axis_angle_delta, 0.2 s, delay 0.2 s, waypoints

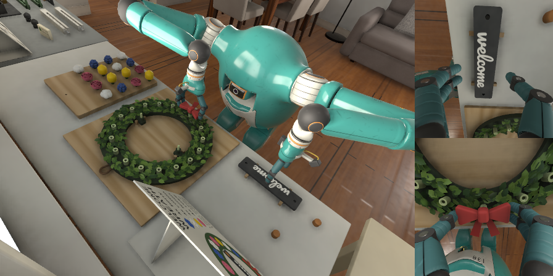R 349 -71 830, 1 1 -100, 2 -100 -1, 87, tips 0 -54 145, 12 50 146, -12 51 146. L 338 319 844, -1 0 -100, 100 2 -1, 80, tips 0 49 146, 12 -48 147, -12 -48 147. Base. Camera 855 369 1413, -57 -37 -74, -68 71 16

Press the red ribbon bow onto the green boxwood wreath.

right position: 0.0 -0.1 -0.8; rotation: -0.65 0.75 0.07 0.6; gripper: 7.2; thumb: 0.0 3.1 -0.3; index: 0.0 -2.7 -0.2; middle: 0.0 -2.6 -0.2
left position: 0.1 0.0 0.0; rotation: 0.01 1.00 -0.05 0.1; gripper: 8.0; thumb: 0.0 0.0 0.0; index: 0.0 0.0 0.0; middle: 0.0 0.0 0.0
base: -0.1 0.0 0.0
